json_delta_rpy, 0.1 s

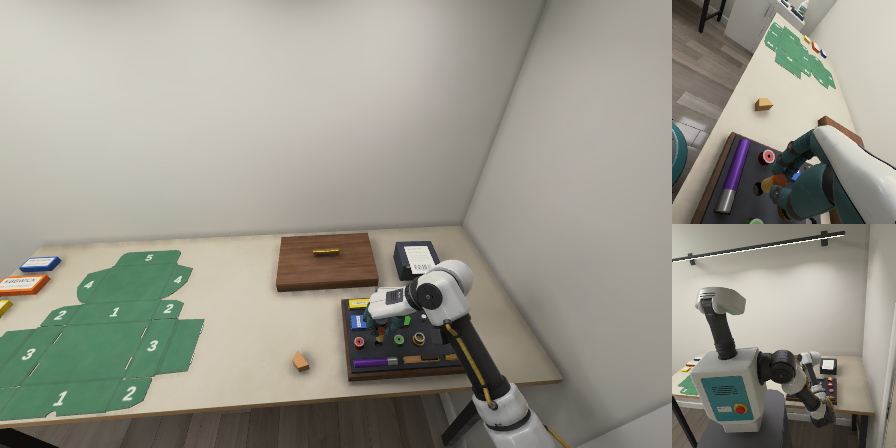R 381 -212 100, 3 0 -100, 43 90 2, 9, tips 15 33 124, 24 57 125, 6 57 125, -10 43 56, -22 41 51. Base. Camera 74 -25 706, 75 -19 -63, -25 -97 0

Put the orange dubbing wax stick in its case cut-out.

{"arm": {"position": {"x": 0.0, "y": 0.3, "z": -4.4}, "grip": 0.00}}
